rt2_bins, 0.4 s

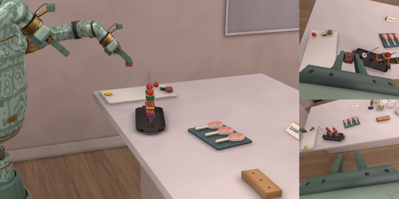R 524 -125 391, 48 52 -70, 74 -68 1, 34. L 473 443 231, 60 38 -71, 54 -84 0, 31. Base. Camera 1447 -1416 734, -40 86 -32, 91 42 -1

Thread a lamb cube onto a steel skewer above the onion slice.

0 128 128 128 128 128 128 176 179 79 143 128 127 111 186 128 128 128
